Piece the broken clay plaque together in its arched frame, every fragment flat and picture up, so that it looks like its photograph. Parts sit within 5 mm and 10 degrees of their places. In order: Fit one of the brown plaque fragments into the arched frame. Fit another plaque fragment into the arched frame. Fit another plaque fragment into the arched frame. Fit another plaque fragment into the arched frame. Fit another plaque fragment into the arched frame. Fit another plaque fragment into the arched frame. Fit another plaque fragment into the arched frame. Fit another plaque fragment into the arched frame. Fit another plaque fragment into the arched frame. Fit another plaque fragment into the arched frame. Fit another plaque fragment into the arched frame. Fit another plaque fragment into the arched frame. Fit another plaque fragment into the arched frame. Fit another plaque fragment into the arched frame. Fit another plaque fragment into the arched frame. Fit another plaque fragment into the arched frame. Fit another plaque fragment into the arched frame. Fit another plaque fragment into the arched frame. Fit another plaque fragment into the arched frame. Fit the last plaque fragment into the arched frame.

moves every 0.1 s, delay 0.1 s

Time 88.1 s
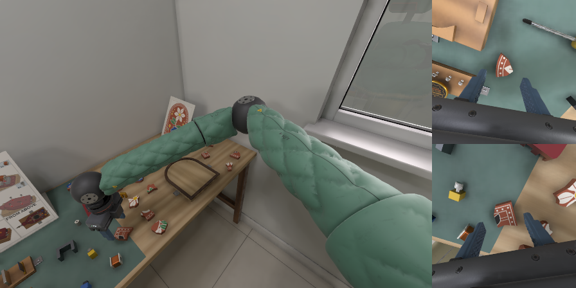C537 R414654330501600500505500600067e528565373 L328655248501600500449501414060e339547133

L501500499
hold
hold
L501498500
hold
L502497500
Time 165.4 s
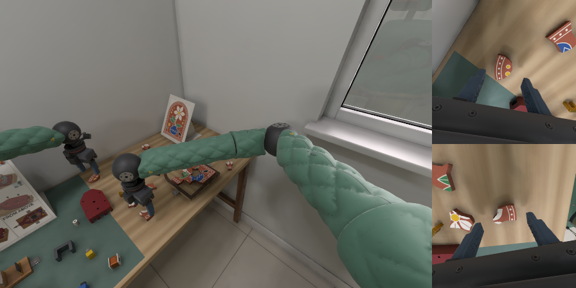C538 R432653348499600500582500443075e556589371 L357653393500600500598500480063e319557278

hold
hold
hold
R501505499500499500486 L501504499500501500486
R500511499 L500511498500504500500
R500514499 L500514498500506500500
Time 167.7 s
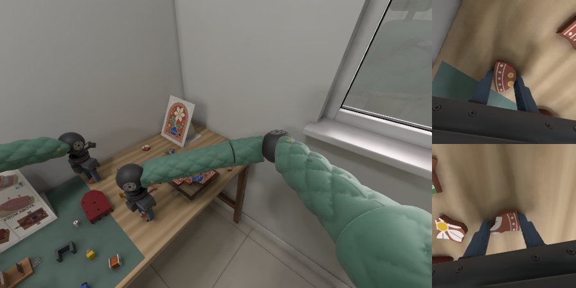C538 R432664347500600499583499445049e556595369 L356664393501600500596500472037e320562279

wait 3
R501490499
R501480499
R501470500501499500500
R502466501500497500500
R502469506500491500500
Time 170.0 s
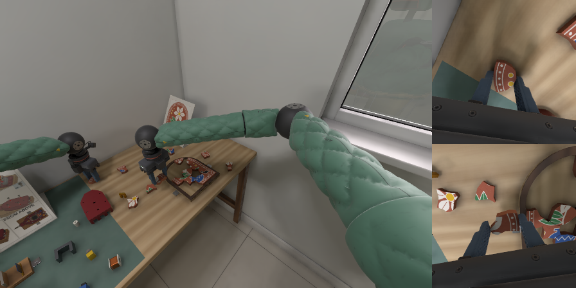C538 R440648381500600500551500586049e565573374 L356664392501600500596500472037e320562279

R508498525501465501500
R507499523500465500500
R507498523500465500500
R507498524500465500500
R508498524501465500500e493497501
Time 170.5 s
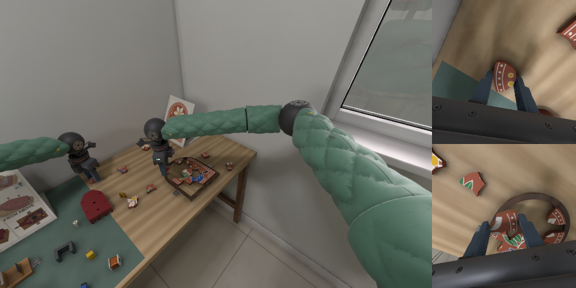C538 R444648394500600500489500599049e568570374 L356664392501600500596500472037e320562279

R508498524501465500500
R507498524500465500500
R507499524500465500500
R506503522500468500500
R506508519500473500500
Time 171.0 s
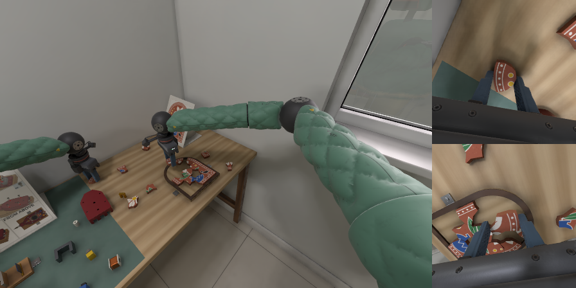C538 R447648407500600500433500574049e568568374 L356664392501600500596500472037e320562279

R505514512500482500500
R503516506501489500500
R502514501
R501509500
R501504499
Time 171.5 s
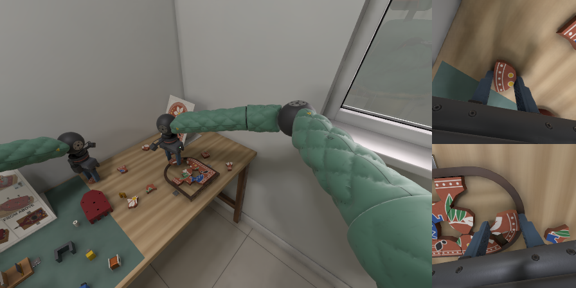C538 R449655413500600500414500550049e567571374 L356664392501600500596500472037e320562279

hold
R501499499500499500500
hold
hold
R501499500
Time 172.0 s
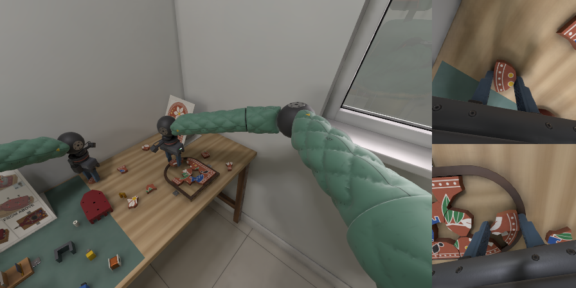C538 R449656413500600500413500550049e567572374 L356664392501600500596500472037e320562279

R501501500
R501502499
R501504499
R501506499
R501508500
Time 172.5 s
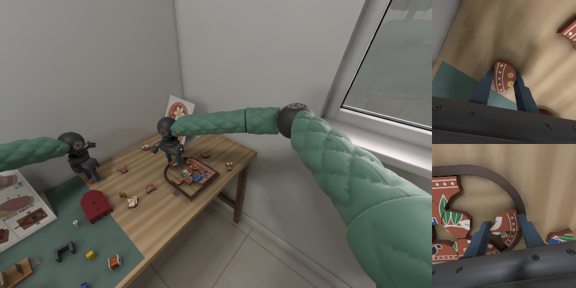C538 R449658413500600500413500550049e566573374 L356664392501600500596500472037e320562279

R501506501
R500503501
hold
R501499500500501500510
R501499500500501500505
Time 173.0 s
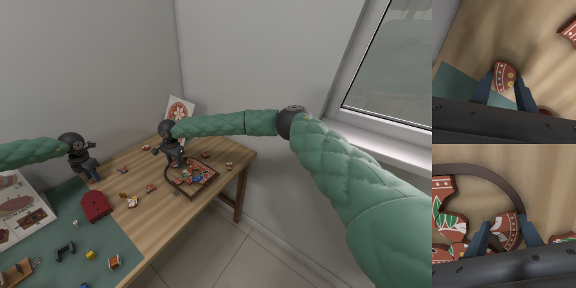C538 R449661414500600500413500550049e566574374 L356664392501600500596500472037e320562279

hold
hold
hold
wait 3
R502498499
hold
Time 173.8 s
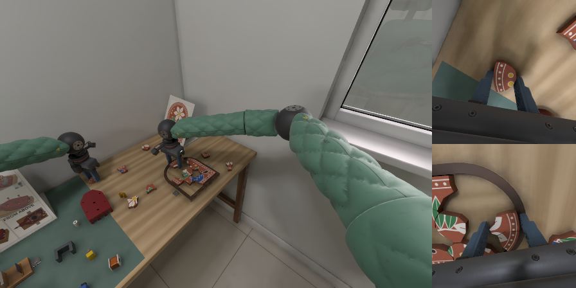C538 R449661414500600500414500551054e565574373 L356664392501600500596500472037e320562279

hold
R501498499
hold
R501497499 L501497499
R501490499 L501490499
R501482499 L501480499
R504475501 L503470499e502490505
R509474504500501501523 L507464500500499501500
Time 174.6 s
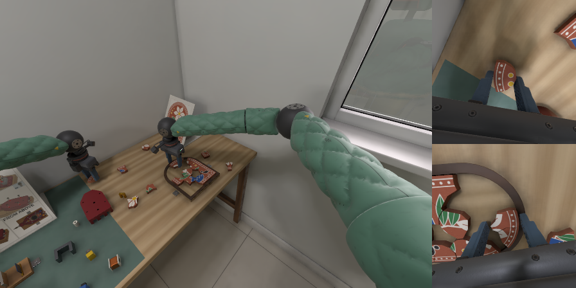C538 R449658414500600500414500551054e566572373 L356661392501600500596500472037e319561278

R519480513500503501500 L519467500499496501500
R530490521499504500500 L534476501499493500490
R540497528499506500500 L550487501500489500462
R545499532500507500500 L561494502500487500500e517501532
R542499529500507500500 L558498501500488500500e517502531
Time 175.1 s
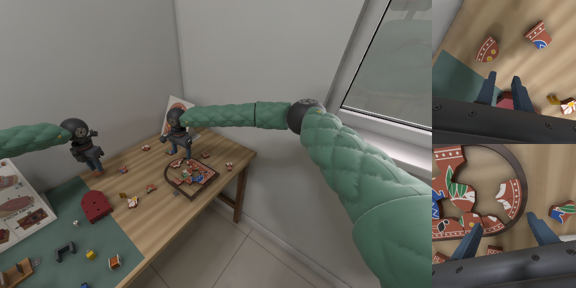C538 R460651422500600500417500555077e576569374 L369648393500600500598500482027e320556281

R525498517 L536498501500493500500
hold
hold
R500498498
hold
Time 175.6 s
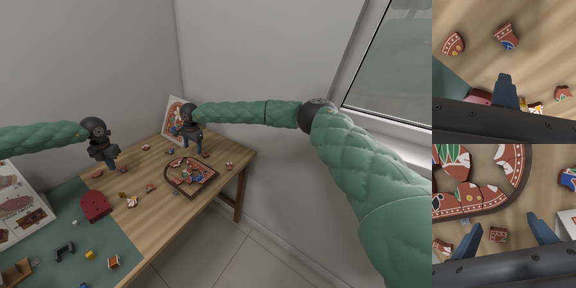C538 R470650430500600500420500560077e581568372 L383647393500600500600500493000e323555287

hold
R504499501 L499501500500501500500
R507498504500501500500 L493504501500503500500
R517498511500503500500 L481508503500509500500
R527499518500504500500 L470510505500514500540
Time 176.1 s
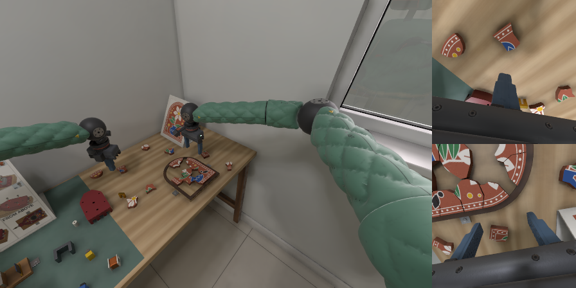C538 R472650431500600500421500561077e582568372 L382649394500600500600500491000e323555287

R536499524500505500500 L461510507500518500540
R541499528501506500500 L456508509500520500540
R539499527501506500500 L458503509500519501540e502504503
R534499523500505500500 L464500507501517501540
R523498515500504500500 L476497505501511500522
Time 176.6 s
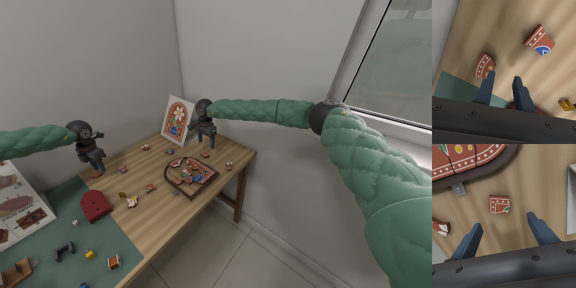C538 R491650445500600500427500569077e592568370 L361654398500600500591500458050e322558283

R512498507 L488499501500506500500
R505498502 L496498501
L500498500
hold
hold
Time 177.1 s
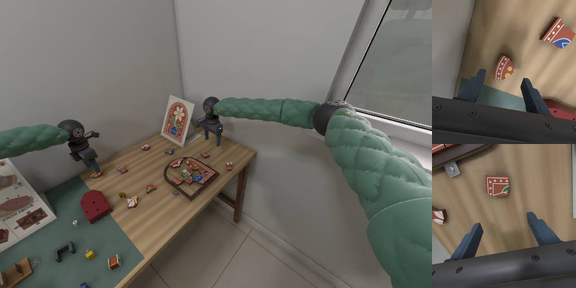C538 R495650448500600500429500570077e594568370 L355654400500600500587500450062e321558283

hold
hold
L501504499500500500486
L501511499
L501514499
L501513500
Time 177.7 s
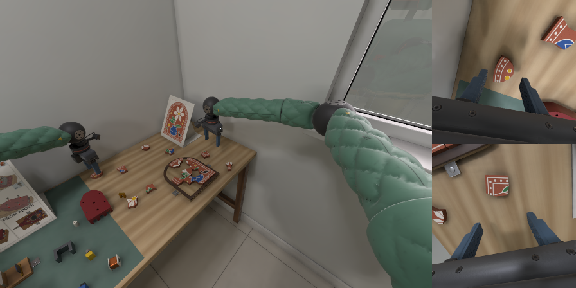C538 R495650448500600500429500570077e593568370 L355657400500600500587500450048e322559283

L501512499
L501510499
L500506499
L501503499
L501501499
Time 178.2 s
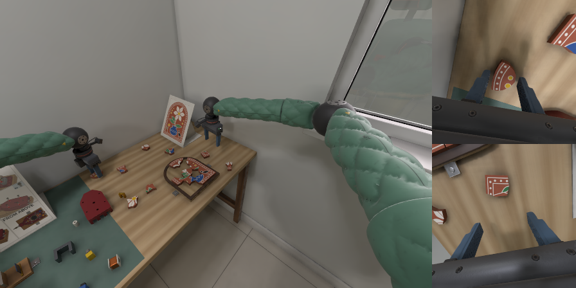C538 R495650448500600500429500570077e594568370 L355663400500600500587500450048e322562285

hold
hold
L501497499500500500460
L501497499500500500460
L501498499500500500460
L501498499500500500463
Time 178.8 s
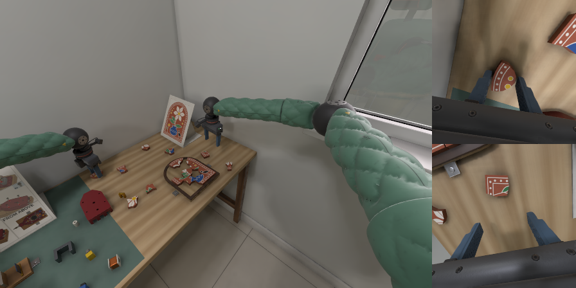C538 R495650448500600500429500570077e594568370 L355664400500600500587500450037e322562285

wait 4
L501490499
L501480499
L503470499501499501500e502491505
L507465499500497501500e503487506
L520467499500493500500
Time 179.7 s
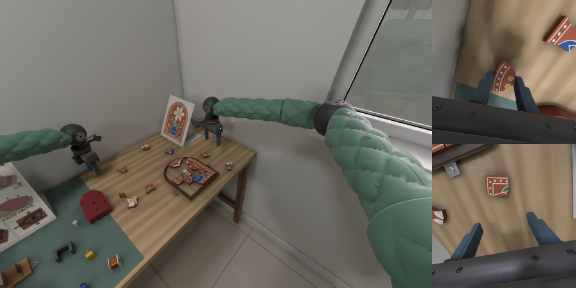C538 R495650448500600500429500570077e594568370 L356657399500600500587500451037e322559283

L534475499500487500500
L551488497500481500500
L561494498500477500500
L567498497500475500500e519501532
L568498497500474500500
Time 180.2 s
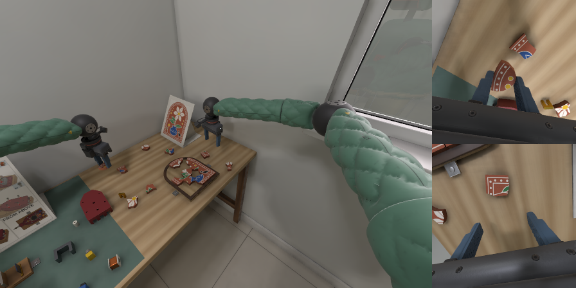C538 R495650448500600500429500570077e593569370 L375648399500600500597501475037e324556288

L568497497500474500500
L567498496500475499500
L568499496500475499500e528504537
L567499497500474500500
L569498497500474500500
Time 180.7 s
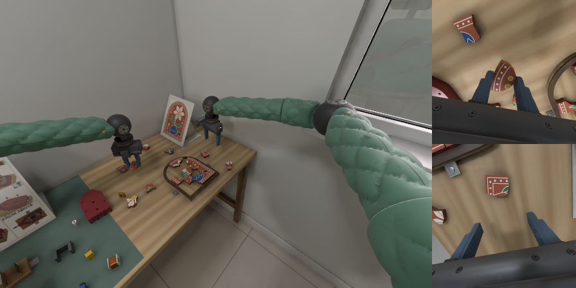C538 R495649448500600500429500570077e593568370 L409647398500600500598500521037e334555302

L566500496500474500500
L562502497500476500500e536509536
L553507497500480500500e534510532
R500498499 L537513498500486499500e527512524
L520517498501492499500
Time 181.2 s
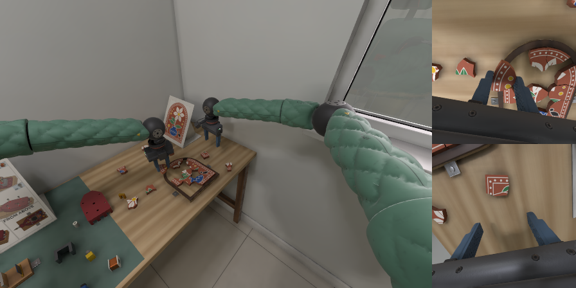C538 R495651448500600500429500570077e593569370 L442650396499600500580501560037e349558319

L508513499
L503510498500499500500
L500505498
hold
hold
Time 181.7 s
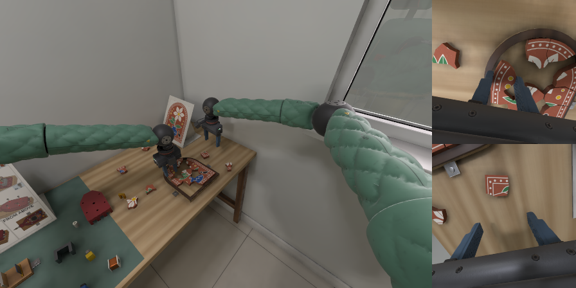C538 R495651448500600500429500570077e593569370 L447657396500600500575500566037e352562322

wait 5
L500499499
L500500499
L500502499
L500504499
L500506499
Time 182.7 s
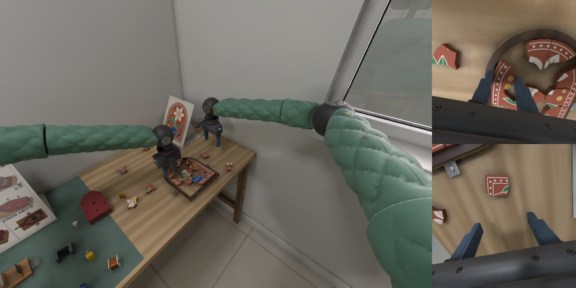C538 R495651448500600500429500570077e593569370 L447658396500600500575500566037e352562322

L500508498
L500506497
L500503497
hold
L500499498500500500510
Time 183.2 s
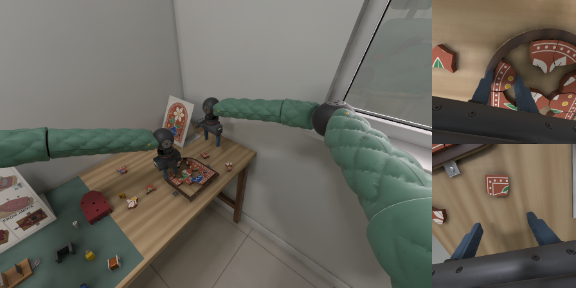C538 R495651448500600500429500570077e593569370 L447661395500600500575500566037e352564321

L500499498500500500506
hold
hold
hold
hold
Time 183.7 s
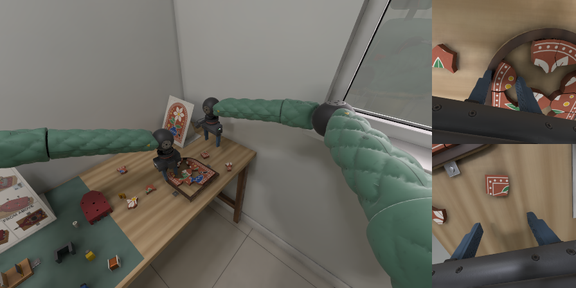C538 R495651448500600500429500570077e593569370 L446662395500600500575500566043e352564321

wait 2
R497498497 L501490499
R492498495 L500482499
R479498490 L496475500500498500500
R466498485 L489475500500495500527
R454498481 L475481502500489500500
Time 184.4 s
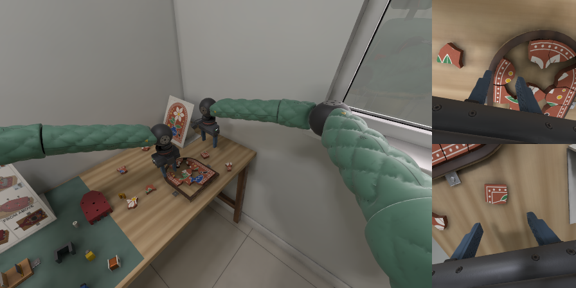C538 R489651445500600500429500570077e590569370 L445654395500600500574500567043e351562320

R448498482 L460491504500483500500e484498486
R444498486e448508507 L447497506500478500500e480500480
R445499492e443506505 L440498507500474500500e477502478
R444496500 L437497507500472500500
R445500504 L437500506500472501500
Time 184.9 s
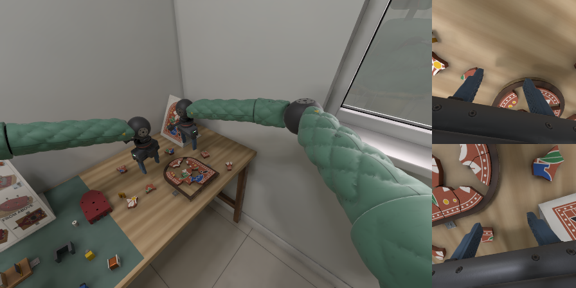C538 R462650439500600500429500570077e571569373 L422650399500600500545500589070e341557310

R447499509 L437498507500472501500
R454499511 L439497507500473500500e486502482
R465503510 L438497507500472500500
R479505507 L440497507501473501500
R492506504 L445498506500475501500
